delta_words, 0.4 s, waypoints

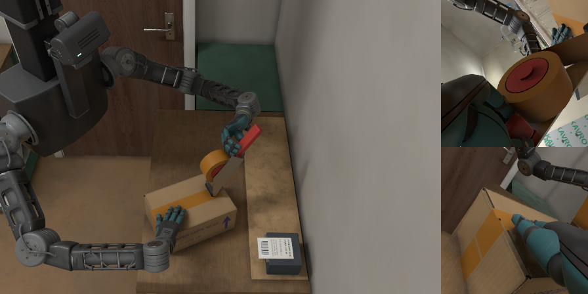R -114 1312 722, 4 97 22, 19 -23 95, 31, tips 55 104 75, 27 144 97, 4 155 100, -18 145 97. L 111 1097 929, 30 0 -95, 95 12 30, 13, tips 25 -36 123, 20 -68 127, 4 -59 125, -12 -53 120. Base. Camera 1398, 3 76 65, 100 -5 0

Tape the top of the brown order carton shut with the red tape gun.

R left 1 down 12 away 1 close 1t500500500i500499501m500498503r500499501 L right 35 down 7 away 17 tipnear 2 ccw 2 tipleft 9 close 13t483472486i499528490m500508496r500500500 B500500500
